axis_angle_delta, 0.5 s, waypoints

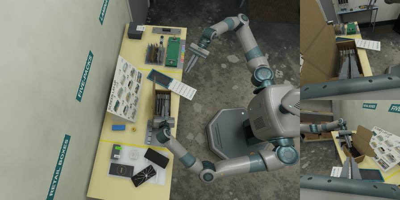R 534 -331 227, 56 67 -50, 77 -64 0, 6. L 701 -123 99, -10 -81 -57, -99 13 0, 6. Base. Camera 734 263 1360, 5 -34 -94, -100 6 -7

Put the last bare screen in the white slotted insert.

right position: 0.0 0.0 0.0; gripper: 0.8
left position: -0.4 4.3 3.2; rotation: 0.11 0.06 0.99 15.7; gripper: 0.8
base: 0.0 0.0 0.0
